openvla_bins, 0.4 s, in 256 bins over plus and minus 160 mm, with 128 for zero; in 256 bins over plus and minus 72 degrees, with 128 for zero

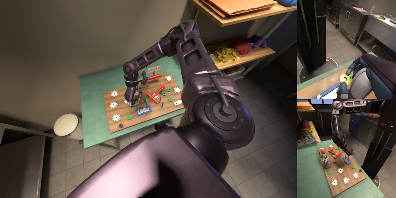R -63 25 614, 38 53 75, -58 77 -25, 10, tips 15 23 91, 15 53 92, 5 37 57, -9 35 50, -18 34 45. Base. Head -39 62. Camera 711, 0 -47 -88

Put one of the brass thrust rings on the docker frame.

129 131 133 128 128 128 22 128 128 128 128 128 128 128 128 128 128 128 128 128 128 128 128 128 128 128 128
